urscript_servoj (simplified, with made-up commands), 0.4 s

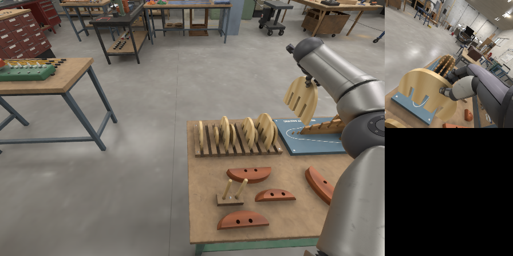R joints 121 37 48 45 -107 -78 98, 638 -466 340, 30 -18 -94, 0 -98 19, 7, tips 12 29 104, 20 49 105, 5 48 105, -8 36 47. Torso joints 835. Base. Camera 132 -5 649, 69 -2 -72, -3 -100 0
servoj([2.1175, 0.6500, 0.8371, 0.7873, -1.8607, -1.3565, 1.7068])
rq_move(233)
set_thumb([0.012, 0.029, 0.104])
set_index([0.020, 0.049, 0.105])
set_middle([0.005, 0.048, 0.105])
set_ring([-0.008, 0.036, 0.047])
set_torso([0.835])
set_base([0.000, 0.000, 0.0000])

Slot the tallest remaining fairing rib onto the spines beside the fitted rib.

servoj([2.1184, 0.6553, 0.8365, 0.7906, -1.8612, -1.3538, 1.7070])
rq_move(255)
set_thumb([0.014, 0.046, 0.098])
set_index([0.018, 0.041, 0.102])
set_middle([0.005, 0.040, 0.101])
set_base([0.000, -0.024, 0.0000])
